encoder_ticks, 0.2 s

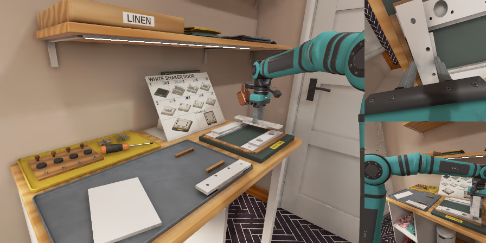R joints 8 11 89 0 80 -40, 764 -98 74, 0 0 -100, -53 85 0, 41. Base. Camera -92 430 352, 94 -18 -30, -19 -98 1
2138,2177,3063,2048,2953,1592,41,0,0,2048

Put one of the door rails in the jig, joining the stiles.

2148,2186,3056,2046,2948,1565,31,0,0,2048
